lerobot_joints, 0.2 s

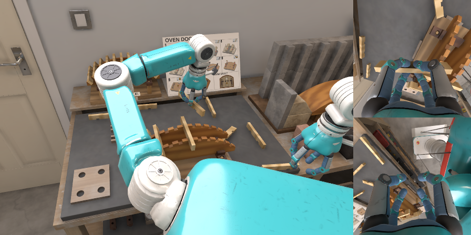R joints 115 48 -67 126 121 -81 -25, 261 -60 1076, 0 11 -99, -64 76 8, 37, tips 0 -25 123, 25 0 123, 0 25 123, -25 0 123. L joints 93 66 -68 95 -81 102 -34, 489 295 1039, 3 10 -99, 11 -99 -9, 13, tips 0 13 121, 14 0 122, 0 -13 123, -14 0 123. Torso joints 390. Base. Camera -212 160 1551, 74 20 -64, 28 -96 3
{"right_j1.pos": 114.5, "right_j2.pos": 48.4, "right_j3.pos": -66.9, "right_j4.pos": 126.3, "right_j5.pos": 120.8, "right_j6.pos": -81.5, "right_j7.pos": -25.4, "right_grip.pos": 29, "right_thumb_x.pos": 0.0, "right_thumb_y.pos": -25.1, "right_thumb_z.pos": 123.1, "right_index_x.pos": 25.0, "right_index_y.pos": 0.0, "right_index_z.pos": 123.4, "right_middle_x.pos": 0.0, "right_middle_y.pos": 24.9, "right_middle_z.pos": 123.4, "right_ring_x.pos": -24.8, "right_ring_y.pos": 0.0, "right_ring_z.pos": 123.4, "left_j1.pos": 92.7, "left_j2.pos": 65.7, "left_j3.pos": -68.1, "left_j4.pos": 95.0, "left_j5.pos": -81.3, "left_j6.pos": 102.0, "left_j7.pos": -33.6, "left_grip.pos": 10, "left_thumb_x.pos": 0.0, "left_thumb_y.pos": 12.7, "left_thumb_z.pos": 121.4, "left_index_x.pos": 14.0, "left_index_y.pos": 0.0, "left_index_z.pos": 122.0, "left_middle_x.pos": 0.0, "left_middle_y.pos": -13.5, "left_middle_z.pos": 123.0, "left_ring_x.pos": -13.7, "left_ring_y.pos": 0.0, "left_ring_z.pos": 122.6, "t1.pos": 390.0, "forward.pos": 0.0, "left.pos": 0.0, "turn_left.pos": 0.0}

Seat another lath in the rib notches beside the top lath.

{"right_j1.pos": 114.6, "right_j2.pos": 48.5, "right_j3.pos": -66.8, "right_j4.pos": 126.4, "right_j5.pos": 121.0, "right_j6.pos": -81.5, "right_j7.pos": -25.4, "right_grip.pos": 29, "right_thumb_x.pos": 0.0, "right_thumb_y.pos": -25.0, "right_thumb_z.pos": 123.1, "right_index_x.pos": 24.6, "right_index_y.pos": 0.0, "right_index_z.pos": 123.6, "right_middle_x.pos": 0.0, "right_middle_y.pos": 24.7, "right_middle_z.pos": 123.4, "right_ring_x.pos": -24.6, "right_ring_y.pos": 0.0, "right_ring_z.pos": 123.8, "left_j1.pos": 96.7, "left_j2.pos": 66.3, "left_j3.pos": -69.6, "left_j4.pos": 101.0, "left_j5.pos": -75.0, "left_j6.pos": 103.6, "left_j7.pos": -35.4, "left_grip.pos": 0, "left_thumb_x.pos": 0.0, "left_thumb_y.pos": -13.5, "left_thumb_z.pos": 101.6, "left_index_x.pos": -24.0, "left_index_y.pos": -1.0, "left_index_z.pos": 87.1, "left_middle_x.pos": 0.0, "left_middle_y.pos": 26.1, "left_middle_z.pos": 85.8, "left_ring_x.pos": 24.3, "left_ring_y.pos": -1.0, "left_ring_z.pos": 85.6, "t1.pos": 389.1, "forward.pos": 0.0, "left.pos": 0.0, "turn_left.pos": 0.0}
